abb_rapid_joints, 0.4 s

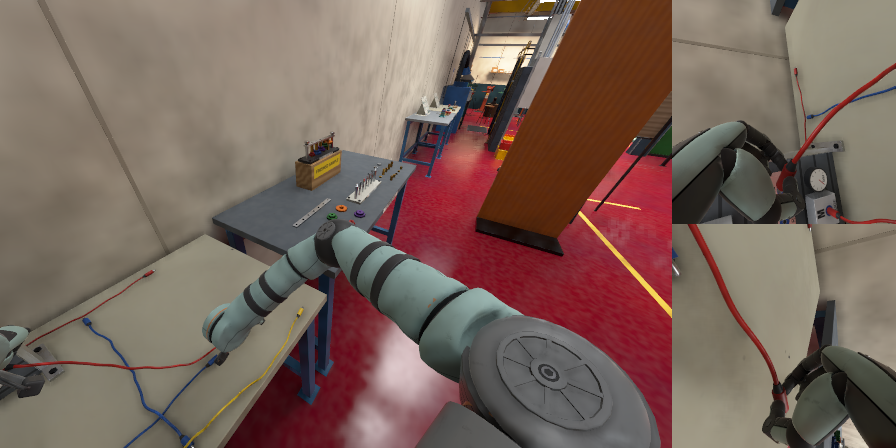R joints 84 27 -108 84 71 -95 111, 529 -139 40, 0 -57 -82, 100 3 -2, 3, tips 15 27 90, 15 48 91, 5 36 56. L joints 38 14 -4 105 30 -116 19, 565 270 205, 14 56 -82, -96 28 3, 3, tips 14 -27 91, 16 -48 92, 5 -38 54. Torso joints 291. Base. Head -38 31. Camera 107 -54 638, 64 -52 -57, -61 -79 5
T_ROB_R: MoveAbsJ [84.5,26.6,-108.3,84.1,70.6,-95.4,111.0], vmax, fine, tool0;
T_ROB_R: g_MoveTo 2.8;
T_ROB_R: Set_thumb [15.0,27.1,89.9];
T_ROB_R: Set_index [15.3,48.5,91.2];
T_ROB_R: Set_middle [5.4,36.4,55.6];
T_ROB_L: MoveAbsJ [37.9,13.7,-3.8,104.5,29.8,-116.4,18.9], vmax, fine, tool0;
T_ROB_L: g_MoveTo 3.1;
T_ROB_L: Set_thumb [14.4,-27.3,90.7];
T_ROB_L: Set_index [15.6,-48.3,92.0];
T_ROB_L: Set_middle [5.2,-37.6,54.4];
Set_torso [291.4];
Set_base [0.0,0.0,0.0];
Set_head [-37.6,31.0];

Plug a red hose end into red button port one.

T_ROB_R: MoveAbsJ [90.4,35.3,-108.0,93.3,59.2,-76.3,87.3], vmax, fine, tool0;
T_ROB_R: g_MoveTo 0.0;
T_ROB_R: Set_thumb [15.4,33.3,87.3];
T_ROB_R: Set_index [16.4,41.8,87.7];
T_ROB_R: Set_middle [5.4,36.4,53.6];
T_ROB_L: MoveAbsJ [33.8,15.8,-2.6,111.8,45.3,-117.2,5.8], vmax, fine, tool0;
T_ROB_L: g_MoveTo 0.0;
T_ROB_L: Set_thumb [15.5,-33.3,87.7];
T_ROB_L: Set_index [16.6,-43.3,89.0];
T_ROB_L: Set_middle [5.2,-37.6,54.0];
Set_base [-0.3,0.1,0.0];
